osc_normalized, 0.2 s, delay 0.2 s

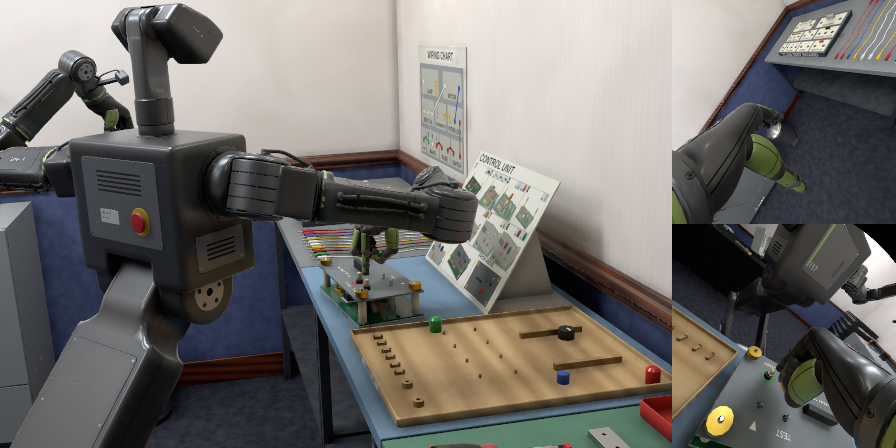R 361 -184 105, -32 11 -94, -78 53 33, 0, tips 21 44 80, 17 50 125, 6 44 75, -10 40 66, -23 39 60. L 300 501 321, -1 0 -100, -94 -35 1, 96, tips 15 12 123, 21 -106 124, 4 -106 125, -13 -107 122, -28 -104 102. Base. Camera -821 -1066 579, 75 61 -25, 62 -78 -5

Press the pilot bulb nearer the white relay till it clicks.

[0.047, 0.086, -0.033, -0.011, 0.000, 0.000, 1.00, 0.000, 0.000, 0.000, 0.004, -0.006, -0.001, 0.000, 0.000, 0.000, 0.000, 0.000, 0.000, 0.000, 0.000, 0.000, 0.001, 0.003, -0.002, 0.000, 0.000, 0.000, -1.00, 0.000, 0.000, 0.000, 0.000, 0.000, 0.000, 0.000, 0.000, 0.000, 0.000, 0.000, 0.000, 0.000, 0.000, 0.000, 0.000, 0.000, 0.000]
